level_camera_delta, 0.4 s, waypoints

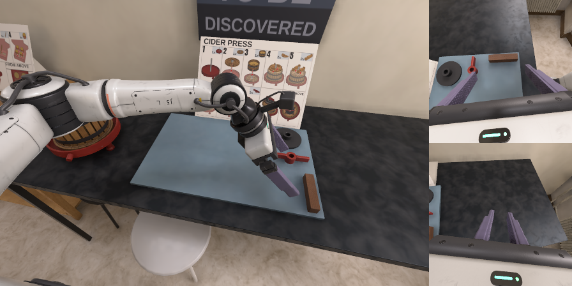R 543 296 201, 33 74 58, 87 0 -50, 34. L 183 385 286, 62 78 -6, -10 0 -100, 128. Base. Head 12 46. Camera 495, 0 72 70, 100 0 0

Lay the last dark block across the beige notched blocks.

R500500500500500500500 L570531485500510500500 E499500
